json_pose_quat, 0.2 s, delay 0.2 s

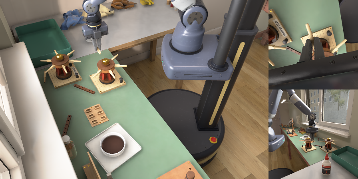R 494 17 146, -1 0 -100, -90 -43 1, 8. Base. Camera 302 968 833, 1 -70 -72, -100 -2 1
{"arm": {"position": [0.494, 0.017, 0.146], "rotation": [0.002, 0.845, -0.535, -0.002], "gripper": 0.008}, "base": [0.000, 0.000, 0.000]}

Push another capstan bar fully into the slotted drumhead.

{"arm": {"position": [0.491, 0.024, 0.112], "rotation": [0.001, 0.864, -0.503, -0.001], "gripper": 0.000}}
